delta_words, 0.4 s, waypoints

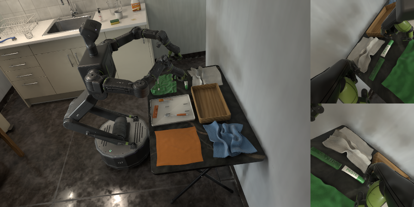R 38 968 1300, -1 100 0, 100 1 -1, 19, tips 17 23 107, 17 71 108, 6 43 74, -10 40 66, -22 39 59. L 27 916 1509, 0 100 1, -91 0 42, 23, tips 16 -21 106, 17 -73 108, 6 -43 74, -10 -40 66, -22 -39 60. Base. Camera 1029, -10 66 74, 99 15 0

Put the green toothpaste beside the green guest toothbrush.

R right 51 down 21 near 10 tipaway 0 open 1t500500500i500500500m500500500r500500500l500500500 L up 1 tipaway 0 open 1t500501500i500500500m500500500r500500500l500500500 B500500500
